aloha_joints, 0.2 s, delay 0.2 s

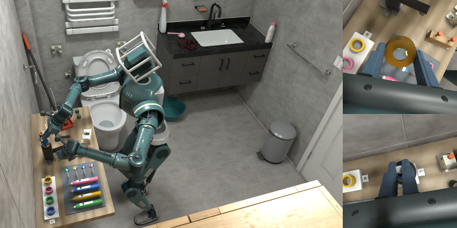R joints 86 -5 -80 67 -133 84 70, 602 91 173, 62 0 -78, 1 -100 0, 9. L joints 82 65 -73 94 113 -74 136, 506 265 187, 19 -57 -80, -94 -33 1, 46. Torso joints 410. Base. Camera 467 1479 1492, -30 -70 -65, -94 33 9
[1.433, 1.138, -1.267, 1.634, 1.971, -1.290, 2.371, 0.42, 1.506, -0.079, -1.405, 1.172, -2.327, 1.469, 1.220, 0.08, 0.410, 0.000, 0.000, 0.000]

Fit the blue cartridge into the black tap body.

[1.433, 1.136, -1.267, 1.631, 1.972, -1.292, 2.370, 0.33, 1.489, -0.080, -1.417, 1.165, -2.333, 1.459, 1.223, 0.00, 0.410, 0.000, 0.000, 0.000]
